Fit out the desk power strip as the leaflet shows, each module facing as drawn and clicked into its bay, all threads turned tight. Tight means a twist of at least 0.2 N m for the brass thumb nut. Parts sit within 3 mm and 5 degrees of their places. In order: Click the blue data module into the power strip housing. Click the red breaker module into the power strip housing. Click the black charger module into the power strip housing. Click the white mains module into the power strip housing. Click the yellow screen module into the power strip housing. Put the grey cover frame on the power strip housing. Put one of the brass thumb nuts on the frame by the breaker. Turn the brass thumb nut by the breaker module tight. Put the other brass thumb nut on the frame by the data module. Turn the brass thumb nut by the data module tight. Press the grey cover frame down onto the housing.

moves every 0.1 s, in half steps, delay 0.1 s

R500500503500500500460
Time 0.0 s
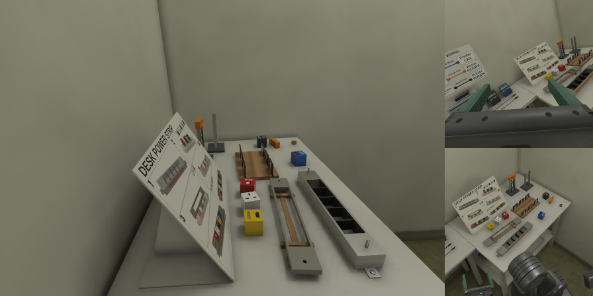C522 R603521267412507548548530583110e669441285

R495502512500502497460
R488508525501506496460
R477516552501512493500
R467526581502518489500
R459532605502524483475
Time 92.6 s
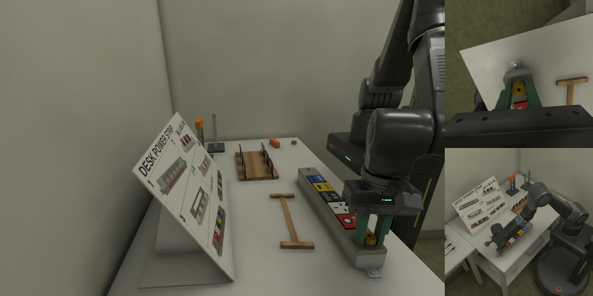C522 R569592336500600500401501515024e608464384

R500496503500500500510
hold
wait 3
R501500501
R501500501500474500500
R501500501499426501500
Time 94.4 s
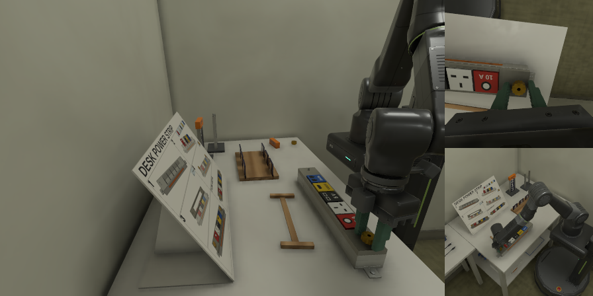C522 R569592336501600499542499409034e608464384

R501500501500378500500
R500500503500378500500
R500498503500378500500
R501498501499378499500
R501498501497378500500
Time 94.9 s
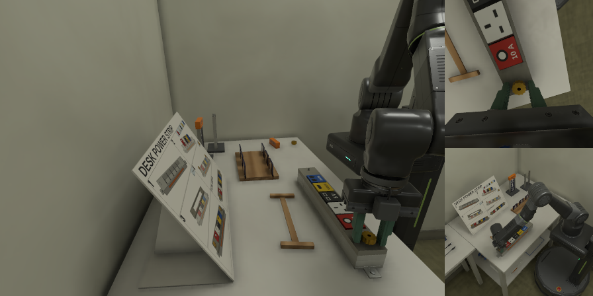C522 R569592336501600500600499498034e607465384

R500500503499378501500
R500500503499376501500
R501498501500376500500
R501498501500378500500
R501498501500378500500
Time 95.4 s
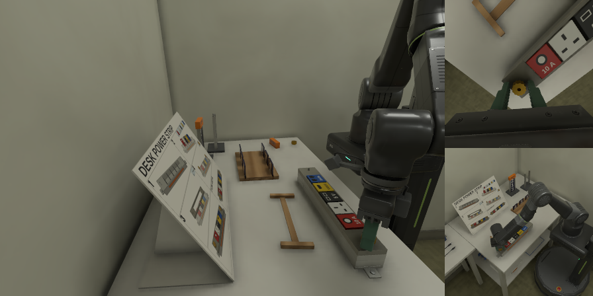C522 R569592336501600501544499590034e608465384

R500500503500406500486
R500498503497454500500
R501498501497488500500
R501498501500498500500
hold
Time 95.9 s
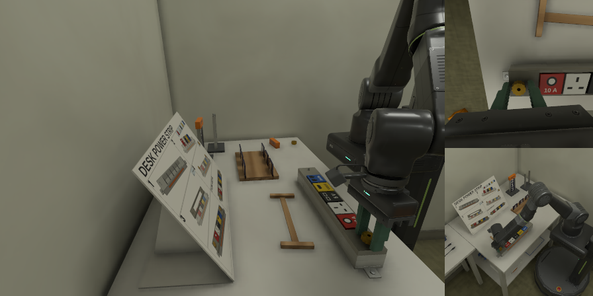C522 R569592336500600500491500600025e608464384

hold
R500500500500528500500
R501500501500576500494
R501500501500610500500
R501498501500620500500
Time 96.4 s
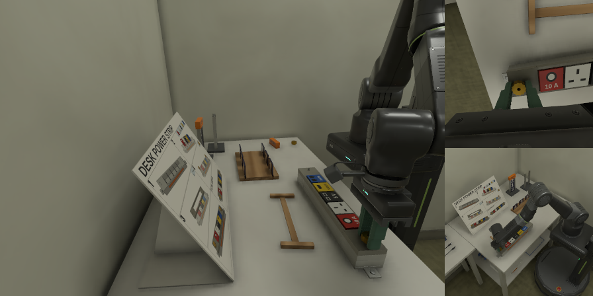C522 R569592336501600500526500596025e608464384

R501498501500622500500
R501498501501622499500
R501498501501622499500
R501498501501622499500
R501498501501622499500
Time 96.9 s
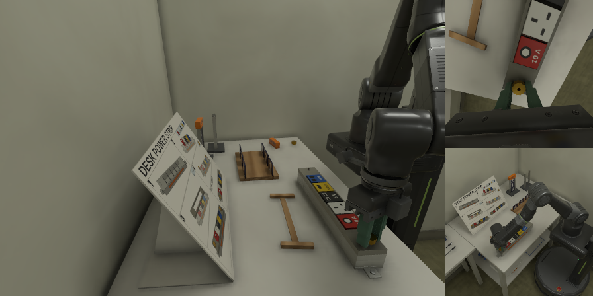C522 R569592336501600500598499518025e608464384

R501498501501622499500
R501498501500622500500
R501498501500624500500
R501498501500624500500
R500498500500622500500
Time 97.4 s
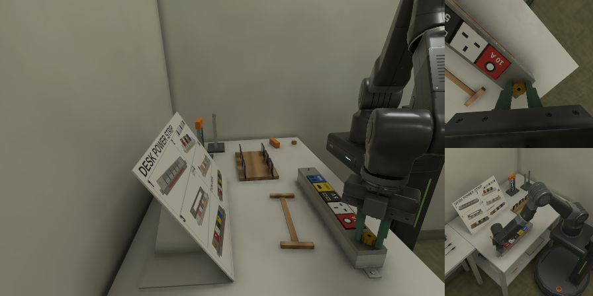C522 R569592336500600499549499413025e608464384

R500498500500622500500
R500498500500622500500
R500498500500622500500
R500498500500622500500
R500498500500622500500
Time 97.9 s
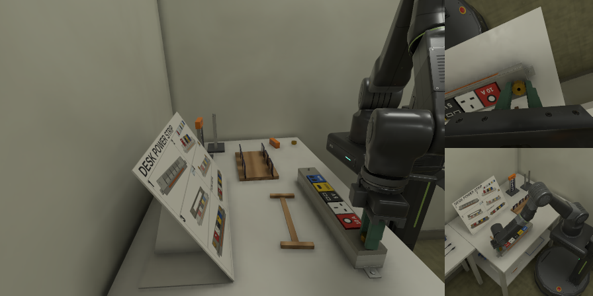C522 R569592336500600500453500412025e608464384

R500498500500622500500
R500498500500622500500
R500498500500622500500
R500498500500596500500
R500498500500548500500
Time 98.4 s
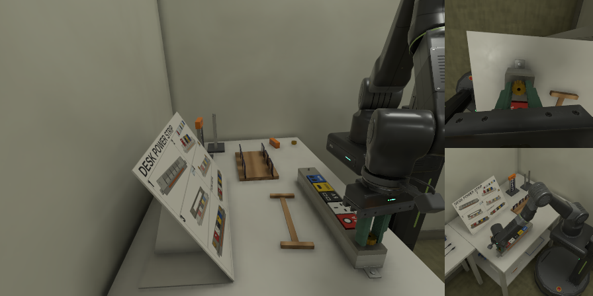C522 R569592337500600500400500502025e608464384

hold
hold
R500498500500500500510
hold
hold
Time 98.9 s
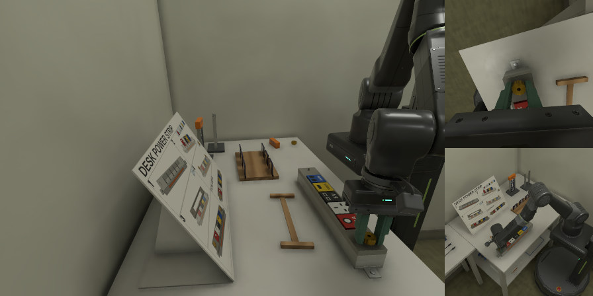C522 R569592337500600500401500515025e608465384

hold
hold
hold
R502498504500492500500
R500498503500450500500
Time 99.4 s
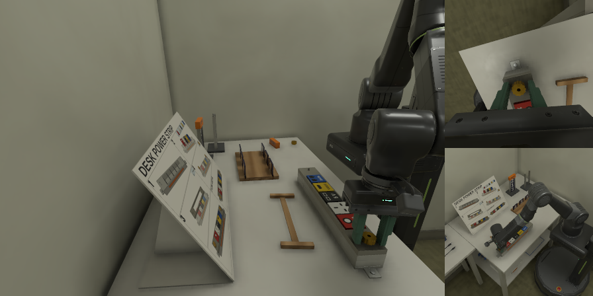C522 R569592336500600500400500509035e608464384

R501498501499404499500
R501498501499382499500
R500498503500378500500
R500500503500378500500
R501500501500378500500
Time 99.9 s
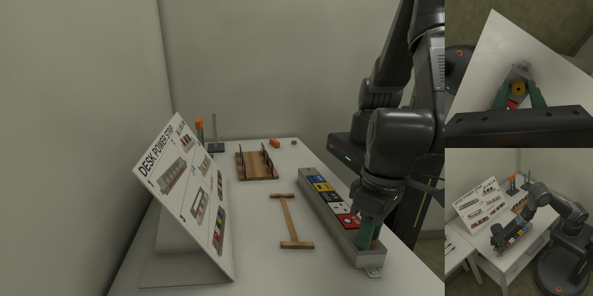C522 R569592336500600500436500423035e608464384

R501498501500378500500
R501498501500378500500
R500498503500378500500
R500500503500378500500
R500498503500378500500
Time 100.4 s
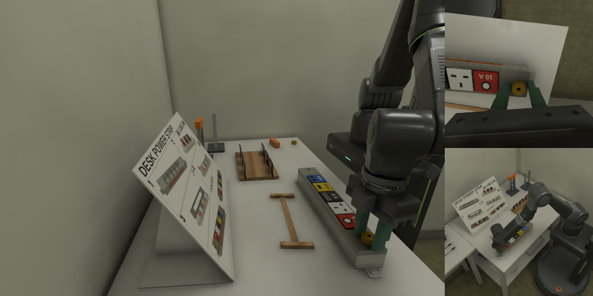C522 R569592337500600500552500414035e608464384

R501498501500378500500
R501498501500378500500
R501500501500378500500
R500500503500378500500
R500498503500378500500
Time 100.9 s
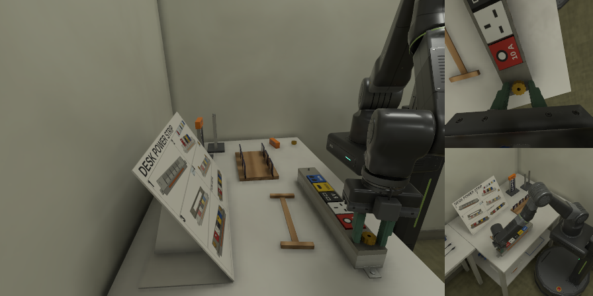C522 R569593336500600500600500498035e608464384

R501498501501378501500
R500498500500378500500
R500500500500376500500
R500498503500378500500
R503498503500378500500
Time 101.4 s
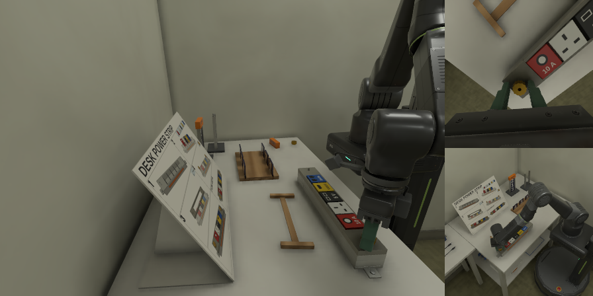C522 R568593336500600500545500590035e608465384

R501498501500386500486
R501500501500428500500
R500500503500472500500
R500498503
hold
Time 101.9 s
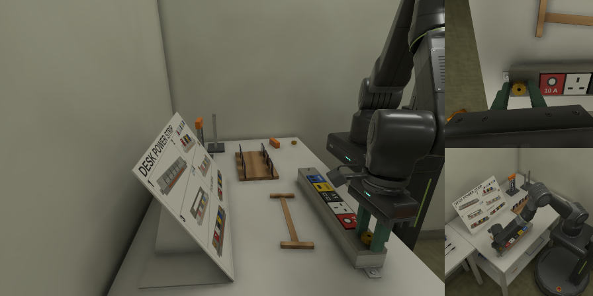C522 R569593337500600500491500600035e608465384

hold
hold
hold
R501498501500508500500
R501498501500550500495
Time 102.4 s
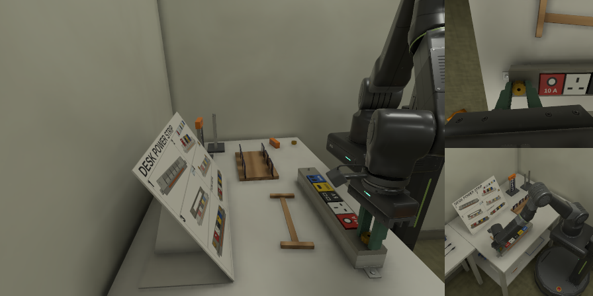C522 R569593336500600500493500600025e608465384

R501498501499596501500
R501498501499618501500
R501498501500622500500
R500498500500622500500
R500498500499622501500
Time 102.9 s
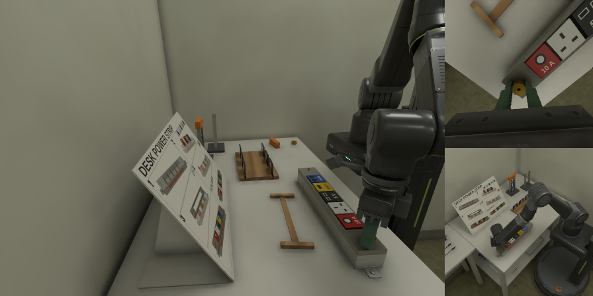C522 R569593337500600501581500559024e608465384

R500498500499622501500
R500498500499622501500
R500498500499622501500
R500498500500622500500
R500498500500622500500
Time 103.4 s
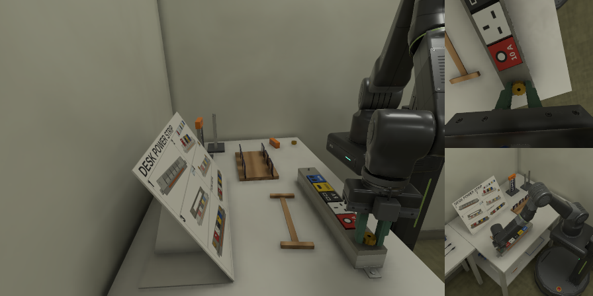C522 R569593337500600501588500453024e608465384

R500498500499622501500
R500498500499624501500
R500498500500624500500
R499498501500622500500
R499498501500622500500
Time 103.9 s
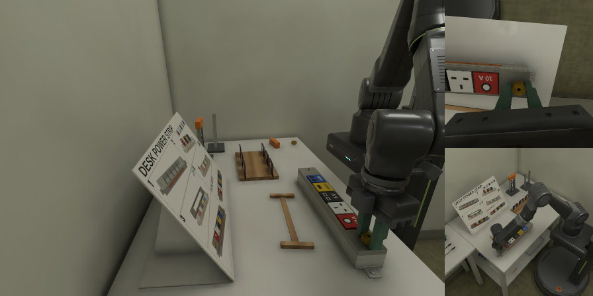C522 R569593336501600500496500400024e608465384

R499498501501622501500
R499498501501622501500
R499498501500622500500
R499498501499622501500
R499498501499622501500
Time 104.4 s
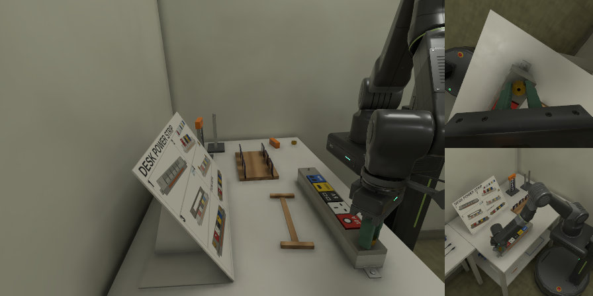C522 R569593336501600500408501460024e608465384

R499498501500614500500
R500498503500574500500
hold
hold
hold
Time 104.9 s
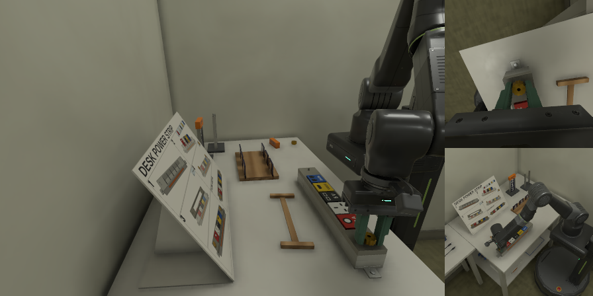C522 R569593336501600500401501515024e608465384

R500498503500500500510
hold
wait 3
R501498501
R500498500499474501500
R500498500499426501500
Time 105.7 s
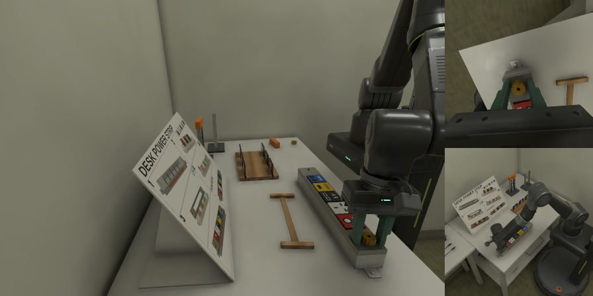C522 R568593337501600500401501513034e608464384

R501498501500390500500
R501498501500378500500
R501500501500378500500
R501500501500378500500
R501498501499378499500
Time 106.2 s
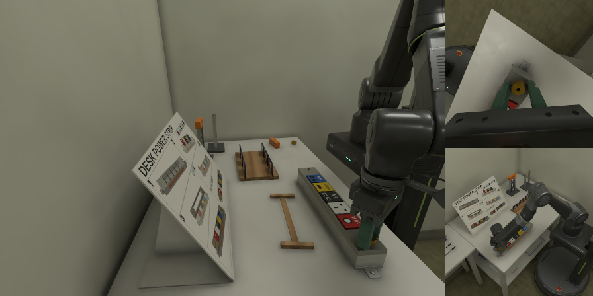C522 R569593336500600500436500423034e608465384

R501498501499378499500
R500498503499378501500
R500500503499378501500
R501498501500378500500
R501498501500378500500
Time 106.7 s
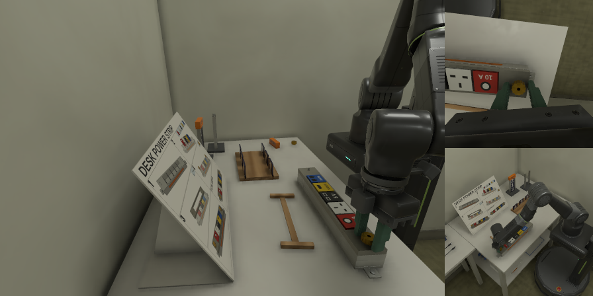C522 R569593336501600499542499409034e608465384

R501498501500378500500
R500500503499378499500
R500500503499378499500
R500498503499378501500
R501498501499378501500
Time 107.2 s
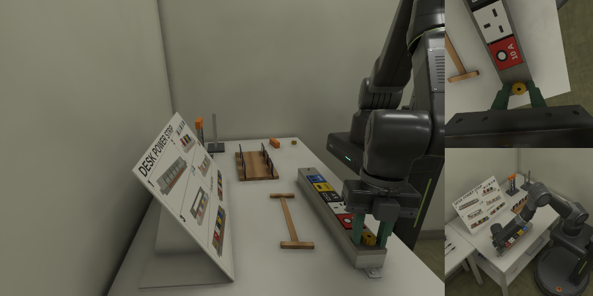C522 R569593336502600500600498498034e607465384

R501498501500378500500
R500500503500378500500
R500498503499376501500
R501498501499378501500
R501498501500378500500
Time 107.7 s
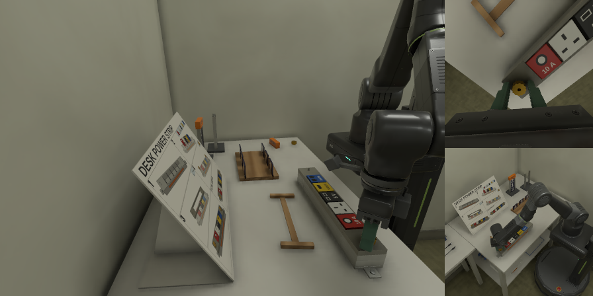C522 R569593337500600500544499590034e608465384

R501500501500404500486
R500498503499452499500
R500498503
hold
hold
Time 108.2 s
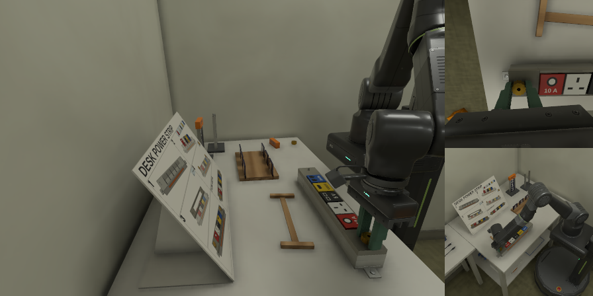C522 R569593337501600501491500600025e607465384

R500498500500500500494
R500498500500528500500
R500498500500574500500
R500498500501610501500
R501498501501622501500
R501498501500624500500
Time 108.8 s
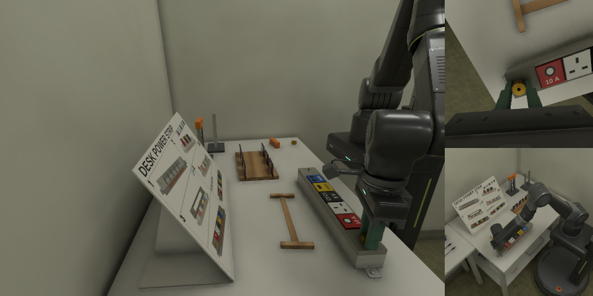C522 R569593336501600500547499588025e608465384

R501498501500622500500
R501498501500622500500
R501498501501622499500
R501498501501622499500
R501498501501622499500
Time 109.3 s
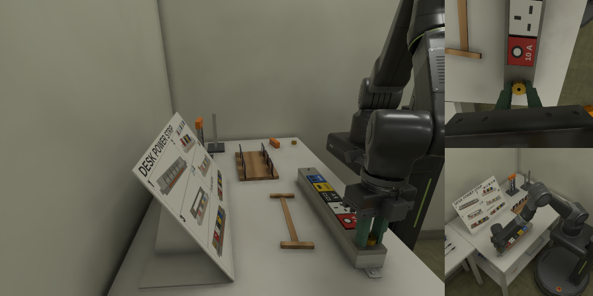C522 R569593336501600500600499496025e607465384

R501498501500622500500
R501498501500622500500
R501498501500624500500
R501498501500624500500
R500498500500622500500
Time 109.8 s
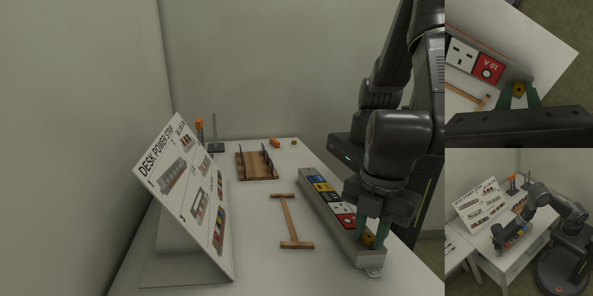C522 R569593336501600499539499408025e608465384

R500498500501622499500
R500498500500622500500
R500498500500622500500
R500498500500622500500
R500498500500622500500
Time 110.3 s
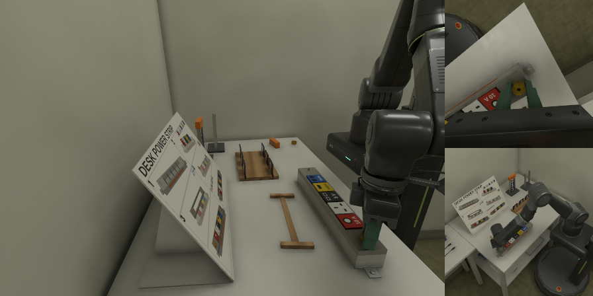C522 R569593337500600500426500432025e608465384

R500496500500622500500
R500496500500622500500
R500496500500596500500
R500496500500548500500
R500496500500514500500
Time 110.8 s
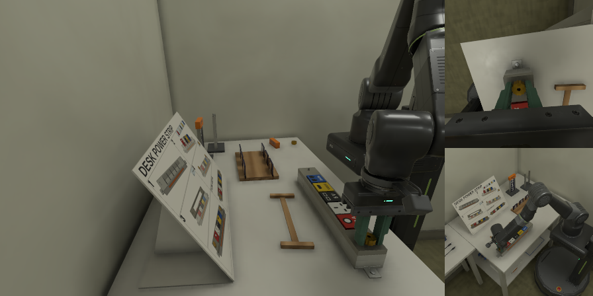C522 R569593337500600500401500513025e608465384

hold
hold
R500496500500498500510
hold
hold
hold
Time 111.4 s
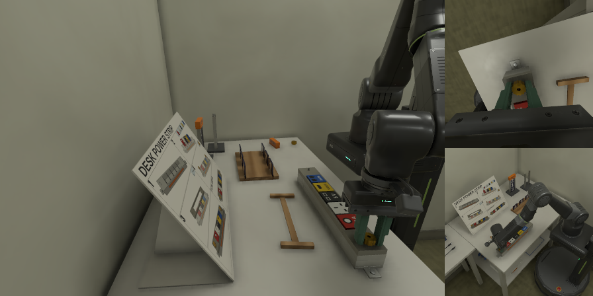C522 R569593336500600500401500515034e608465384

hold
hold
R500500503500474500500
R500500503500426500500
R501500501500390500500
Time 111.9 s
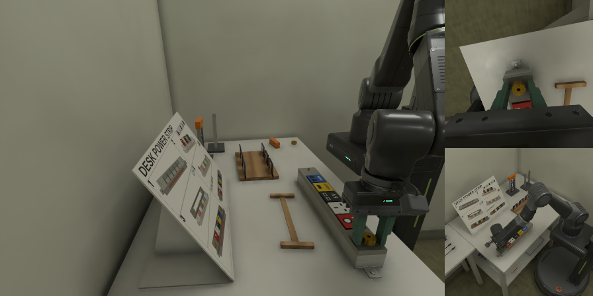C522 R568593336500600500400500490035e608465384

R503498503499380499500
R501498501499378499500
R500498503500378500500
R500498503500378500500
R501498501500378500500
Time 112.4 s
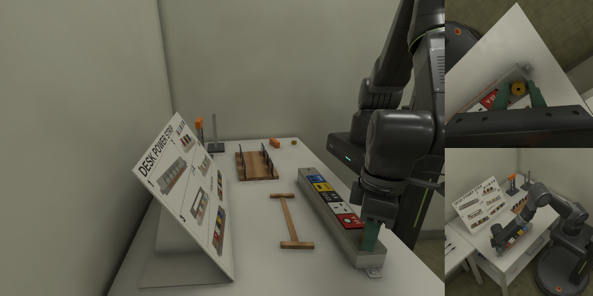C522 R569593336500600500465500406035e608465384

R501498501499378499500
R501500501500378500500
R500500503500378500500
R500498503500378500500
R500498503500378500500
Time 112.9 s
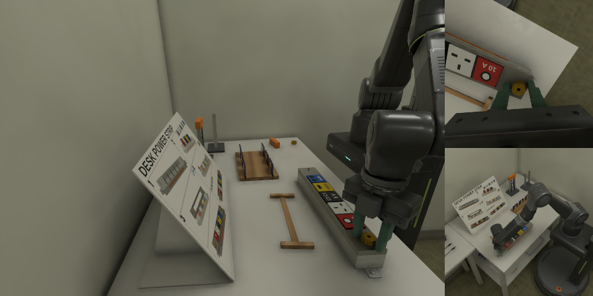C522 R569593336500600500569500428035e608465384

R501498501500378500500
R501500501500378500500
R501498501500378500500
R500498503500378500500
R500498503500378500500
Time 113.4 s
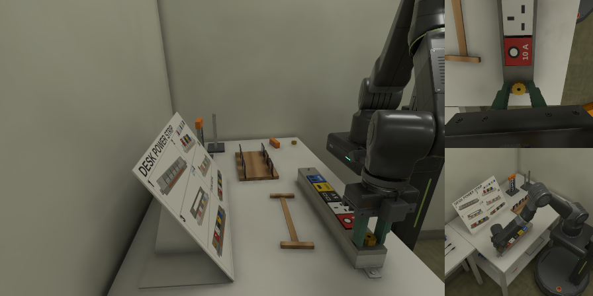C522 R569593336500600501595500531035e608465384

R501500501500378500500
R501500501500378500500
R500498500499378499500
R499498501499378499500
R500498503500378500500
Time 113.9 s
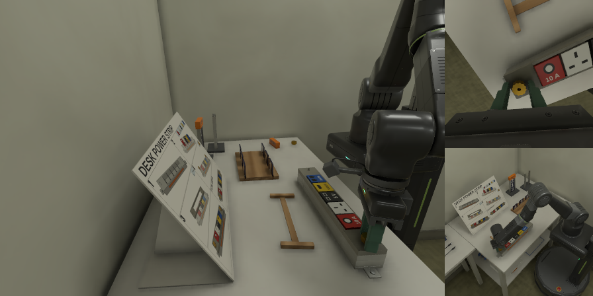C522 R568593336500600500513500599035e608465384

R501498501500378500500
R501498501500406500476
R500498503500452500500
hold
hold
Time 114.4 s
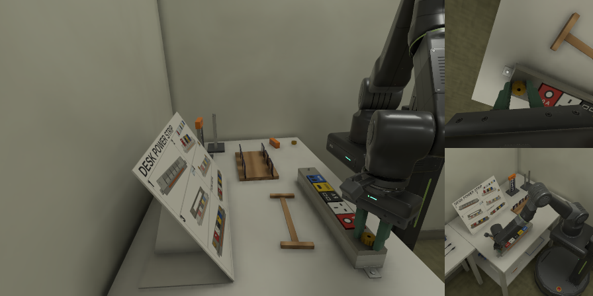C522 R569593336500600501449499586025e608465384

hold
hold
R501498501499528501500
R501498501499576501500
R501498501500610500500
R501498501500620500500
